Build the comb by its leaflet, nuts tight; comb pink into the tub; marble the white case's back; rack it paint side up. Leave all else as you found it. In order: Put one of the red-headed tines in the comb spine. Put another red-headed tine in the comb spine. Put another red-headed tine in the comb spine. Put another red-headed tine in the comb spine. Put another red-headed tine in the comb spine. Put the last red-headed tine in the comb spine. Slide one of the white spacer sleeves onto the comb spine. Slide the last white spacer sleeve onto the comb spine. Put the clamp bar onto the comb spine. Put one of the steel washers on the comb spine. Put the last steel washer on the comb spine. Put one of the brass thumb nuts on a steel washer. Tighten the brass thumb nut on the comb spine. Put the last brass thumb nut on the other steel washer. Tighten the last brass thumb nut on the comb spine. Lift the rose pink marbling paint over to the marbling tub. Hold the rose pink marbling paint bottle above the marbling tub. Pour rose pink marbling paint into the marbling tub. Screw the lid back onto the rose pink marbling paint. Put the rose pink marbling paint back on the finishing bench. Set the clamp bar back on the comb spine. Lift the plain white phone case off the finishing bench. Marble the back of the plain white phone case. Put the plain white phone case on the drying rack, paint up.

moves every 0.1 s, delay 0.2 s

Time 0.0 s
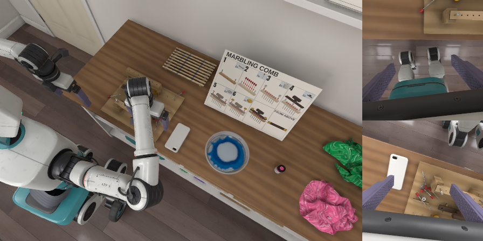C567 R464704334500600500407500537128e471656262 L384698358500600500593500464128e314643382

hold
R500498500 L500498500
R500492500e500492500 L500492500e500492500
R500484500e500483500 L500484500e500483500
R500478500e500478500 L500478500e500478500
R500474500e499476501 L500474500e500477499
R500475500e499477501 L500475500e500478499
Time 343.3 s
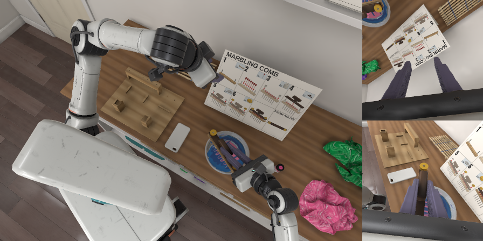C567 R537692305459558571587500550019e562669183 L521632347546580539450487586052e434612358

R485460508501496500500 L504470495489513487500
R480454511501495500500e509482526 L504466495488514486500
R475455514500495500500e509478531 L503468495488513486500
R470460517501495500500 L502472496489512488500
R463471521501494500500 L502480497493508491500
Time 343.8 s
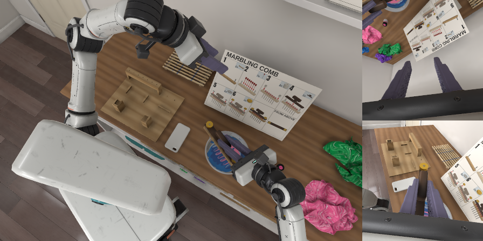C567 R531675308456558568584500554019e566664192 L523618344567573513468512594052e428617365

R457483524501494501500 L502487498496505494500
R453492527501495501500
R450497529501495500500e499483542 L500498500
R448499529501494500500
R449499529501494500500
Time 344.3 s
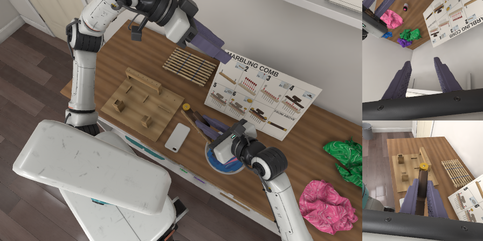C567 R509661320449558563578500563019e569654214 L524609343577563495484527595052e426621369

R449500530500494501500 L500500500499500500500
R449499530500495501500
R448500530501495500500 L499500500500500500500
R448499530502494500500e475487547
R449500531501494501500e471489546 L500500500
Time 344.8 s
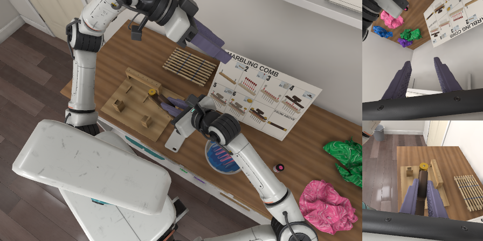C567 R480661336442558557570501571019e563645241 L524608343577563495484527595052e426621369

R450502530501495501500
R455511526501495500500
R462521522501495500500
R471534518501495501500
R477545514501494501500
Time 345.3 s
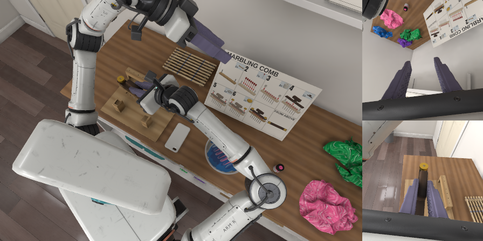C567 R452664352436558550562500579019e547640266 L523608343577563495484527595052e426621369

R481551512501494501500
R484553510500495500500
R487551507500496500500
R491546506500497500500
R495539503
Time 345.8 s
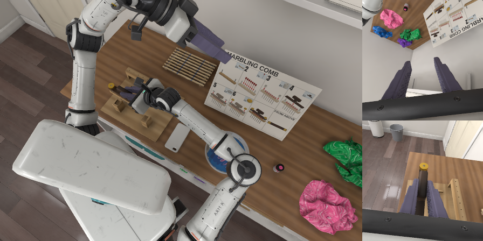C567 R438691360430558543552500585019e539658280 L523608343577563495484527595052e426621369

R498532501
R500522499
R501513499
R501505500
hold
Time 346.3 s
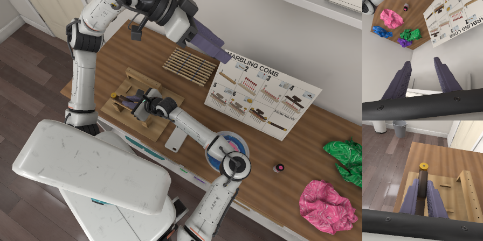C567 R436708361429557541551500586019e537667281 L523608343577563495484527595052e426621369

hold
R501501499
R501503499
R501506499
R501507499
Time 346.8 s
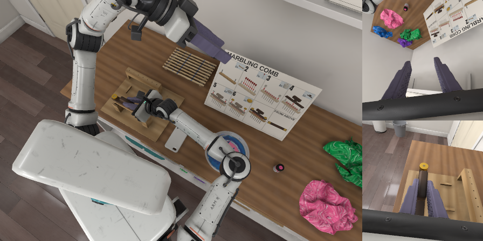C567 R436710361430558541551500586019e538667281 L523608343577563495484527595052e426621369

R501506500
R500505500
R500503500
hold
hold
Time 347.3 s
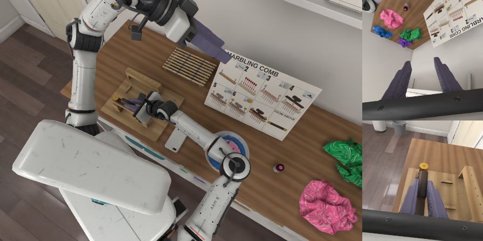C567 R436713361430558541551500586019e538669281 L524608343577563495484527595052e426621369

R500499500
R500497500
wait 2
R500501501
R500503501
R500503500
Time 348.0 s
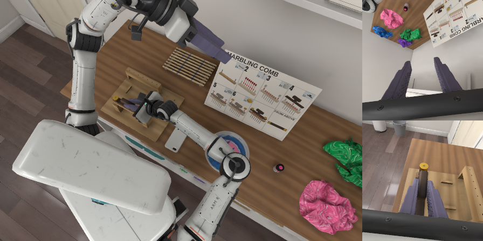C567 R436712361429558541551500586019e538669281 L523608343577563495484527595052e426621369

hold
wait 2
R500500499
R500498498
R500497498
R499498499
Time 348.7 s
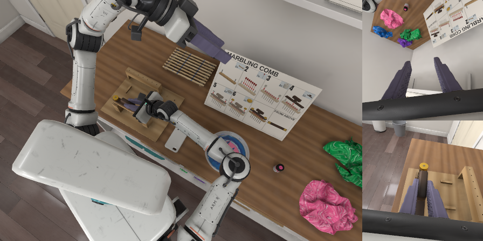C567 R436713361430558541551500586019e538669281 L523608343577563495484527595052e426621369

R499501499
R500503500
R500502500
hold
R500502500
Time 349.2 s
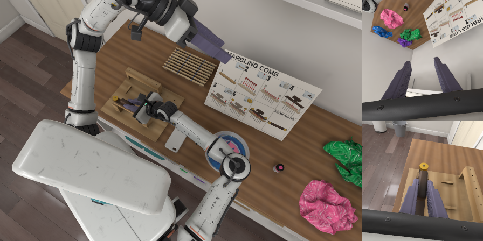C567 R436713361429557541550500586019e538669281 L523608343577563495484527595052e426621369

hold
R500501500
R500499500
R501497500
R501497500
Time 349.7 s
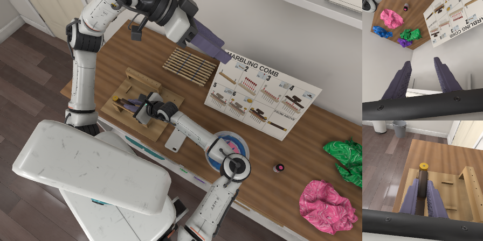C567 R436713360429557542551500586019e538670281 L524608343577563495484527595052e426621369

hold
R500500500
R500503500
R500503500500501500500
hold
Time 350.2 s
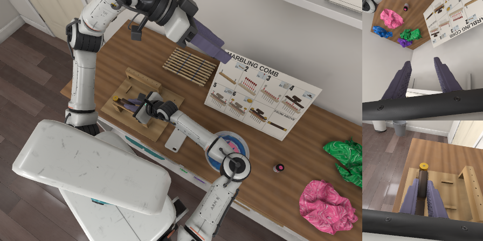C567 R436713360429558541551500586019e538669281 L523608343577563495484527595052e426621369

hold
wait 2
R500499500
R500497500
R500496501
hold
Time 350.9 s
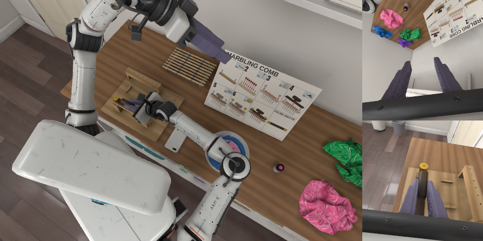C567 R436713361430558542551500586019e538668281 L523608343577563495484527595052e426621369

R500501500
R500504500
hold
hold
hold
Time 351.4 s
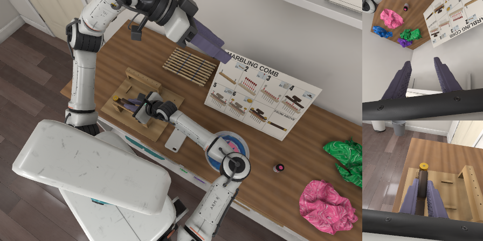C567 R436713361430558542551500586019e538669281 L523608343577563495484527595052e426621369

R500501500
R500502500500500500515
R500502500
R500502500
hold
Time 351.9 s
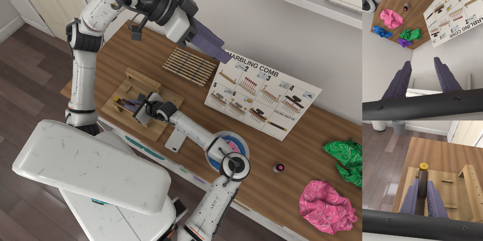C567 R436714361430558542551500586019e538669281 L523608343577563495484527595052e426621369

hold
hold
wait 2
R501496500
R502492499 L500501500500501500536
R508487493 L498508499502503501500
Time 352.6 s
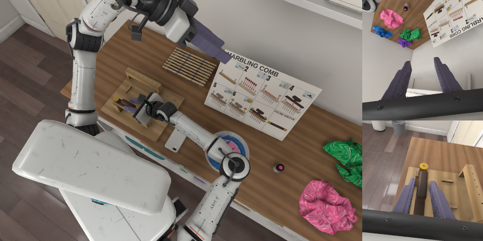C567 R436714361430558542551500586034e538669281 L523608343577563495484527595052e426621369

R516484486 L497517499504507503500
R528485477 L495530498507513506500
R537489469e534490466 L492542497510518508500
R543494464500500500500e537496458 L489552497512523509500e498521514
R546497462 L488556497513526509500
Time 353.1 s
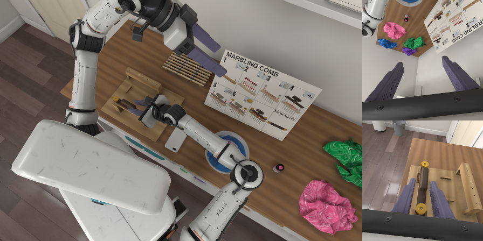C567 R446707353430558542552500586034e545665275 L522618342572568489497518598088e425625372

R547499461 L488557497512527509500
R547501460 L488558497511527509500
R547501460 L487557497509528508500
R546501460 L486557497508529507500
R546502461 L486557497507530506500
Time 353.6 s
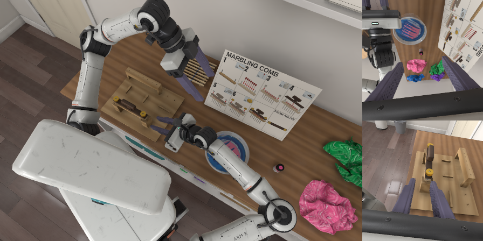C567 R474706330431558543552499585034e567669241 L514653340549583474549499587088e426641381

R547501461e507509439 L487556497505530505500
R548501460e501505442 L487556497504530505500
R547501461 L487556497503530504500
R546503461 L487555498501530504500e507525502
R546505462 L487555498500530503500
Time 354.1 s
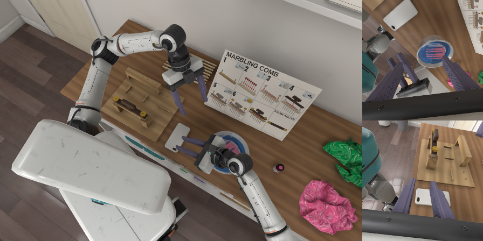C567 R498706311431558543552499585034e570673214 L508681339525589463586498551088e428654384

R542509465 L487555498498531502500
R536511470 L487555498496531502500
R526510479 L486554498495530502500
R516507487 L487553498494529501500
R508504494 L488550499493527500500
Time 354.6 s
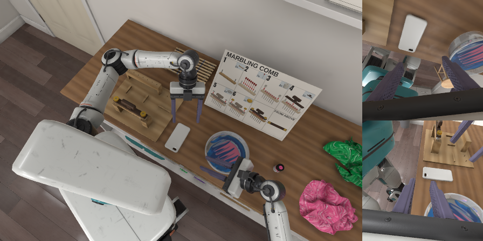C567 R520709292430558543552499585034e564675189 L500712338495588453600503495088e432670384

L489544500494524500500
L492532499495517500500
L495520499497511500500
L498509500499505500500
hold
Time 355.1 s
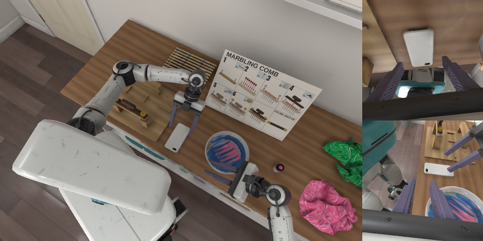C567 R523711290430558542552500586034e563675187 L495735337474582449589500454088e438684381

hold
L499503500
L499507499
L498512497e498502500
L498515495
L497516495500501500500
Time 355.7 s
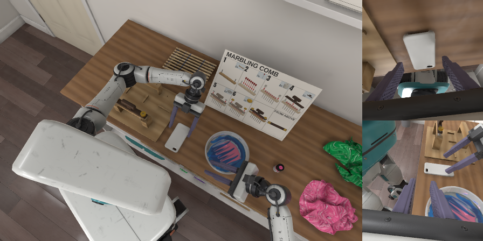C567 R523711290430558542552500586034e563675187 L494737337472582450587500451088e438686380

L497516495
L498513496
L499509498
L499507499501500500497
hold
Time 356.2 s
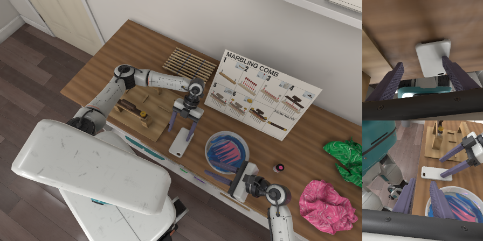C567 R523711290430558542552500586034e563675187 L493745334472582450587499451088e437689380

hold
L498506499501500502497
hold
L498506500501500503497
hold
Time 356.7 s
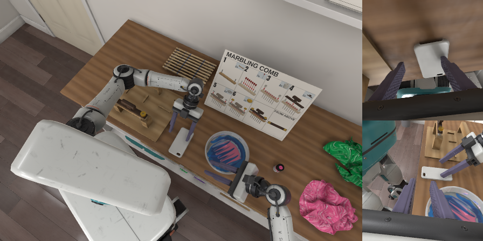C567 R523711290430558542552500586034e563675187 L493745334474582450587497451082e437689380

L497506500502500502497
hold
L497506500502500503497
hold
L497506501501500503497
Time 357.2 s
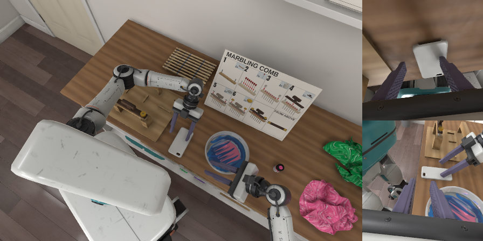C567 R523711290430558542552500586034e563675187 L494745334474582450587497451076e437689380

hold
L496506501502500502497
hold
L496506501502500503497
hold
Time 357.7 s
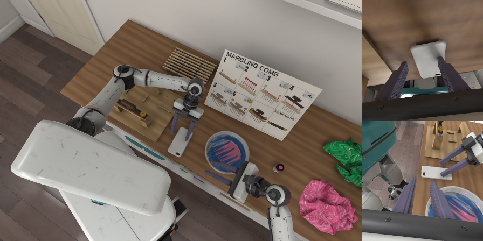C567 R523711290430558542552500586034e563675187 L494745334474582449587497451068e437689380

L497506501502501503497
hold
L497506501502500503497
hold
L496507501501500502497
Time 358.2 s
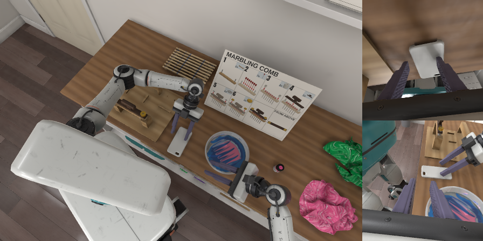C567 R523711290430558542552500586034e563675187 L494745334474582450587498451062e437689380

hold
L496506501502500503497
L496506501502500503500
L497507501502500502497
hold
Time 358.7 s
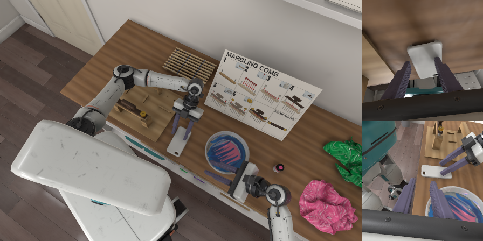C567 R523711290430558542552500586034e563675187 L494745334474582449587497451054e437689380

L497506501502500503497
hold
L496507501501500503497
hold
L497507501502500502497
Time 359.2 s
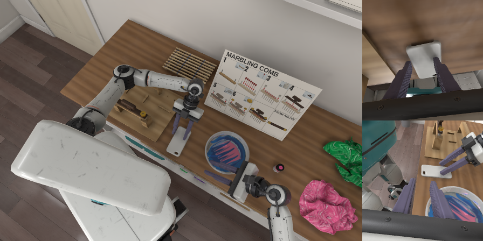C567 R523711290430558542552500586034e563675187 L494745334474582450587498451050e437689380

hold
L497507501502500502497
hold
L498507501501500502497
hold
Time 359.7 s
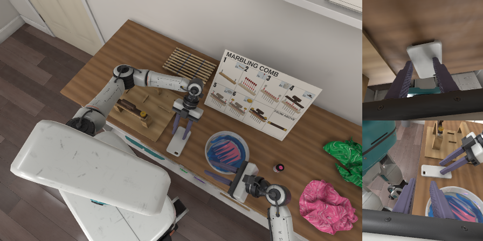C567 R523711290430558542552500586034e563675187 L493745334474582450587498451046e437689380

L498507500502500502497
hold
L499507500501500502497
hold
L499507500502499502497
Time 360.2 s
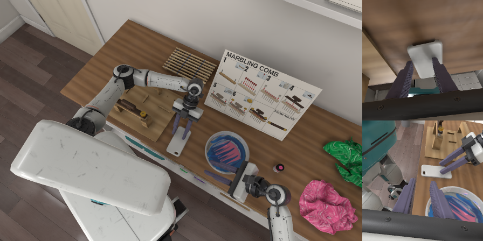C567 R523711290430558542552500586034e563675187 L493745334473582450587498450044e437689380

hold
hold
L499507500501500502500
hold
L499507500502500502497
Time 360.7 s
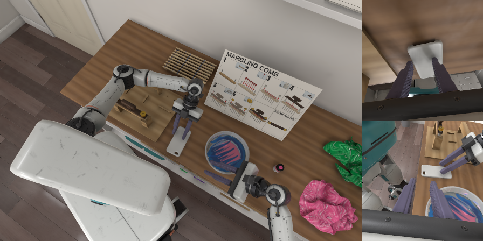C567 R523711290430558542552500586034e563675187 L493745334473582449587498451043e437689380

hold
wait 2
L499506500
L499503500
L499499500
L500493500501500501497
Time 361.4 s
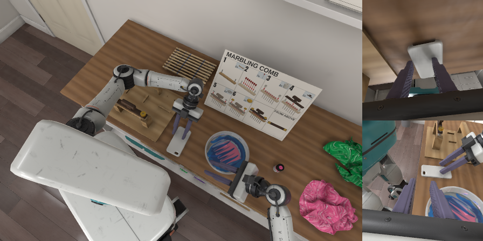C567 R523711290430558542552500586034e563675187 L493745334473582450587498450042e437689380

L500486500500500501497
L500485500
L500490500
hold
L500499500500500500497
